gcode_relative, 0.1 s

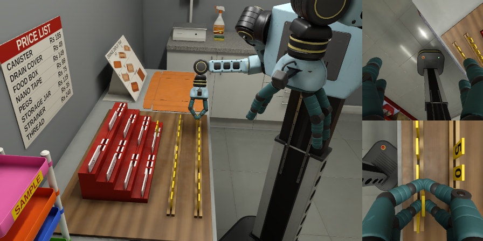R 122 -407 111, 30 25 -92, 64 -76 0, 0, tips 19 -3 129, 19 5 130, -19 8 131, -19 -6 131. L 538 135 491, 0 0 -100, 0 -100 0, 112, tips 19 66 131, 19 -66 131, -19 -66 131, -19 66 131. Base. Camera 1027 304 774, -64 -57 -51, -68 73 4

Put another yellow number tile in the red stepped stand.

T1 G91 G1 X12.5 Y-17.5 Z3.3
